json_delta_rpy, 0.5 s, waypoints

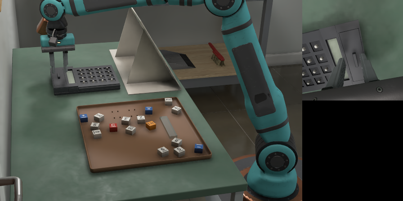R 787 -272 69, 0 0 -100, 100 4 0, 31. Base. Camera 822 1364 791, -19 -86 -46, -98 21 2

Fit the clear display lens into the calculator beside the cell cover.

{"arm": {"position": {"x": -96.7, "y": 169.5, "z": 13.1}, "rotation": {"roll": 0.0, "pitch": -0.1, "yaw": 0.0}}}
